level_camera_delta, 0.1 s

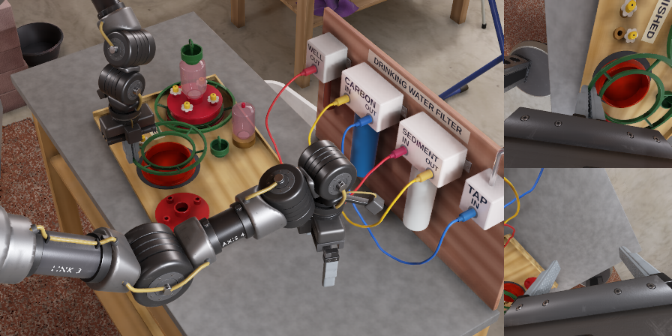R 118 1149 953, 0 100 0, 18 0 -98, 110. L -270 1300 1361, 0 100 0, 89 0 45, 3. Camera 1388, 0 70 71, 100 0 0

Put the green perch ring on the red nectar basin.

R501501500 L497505503500500500497
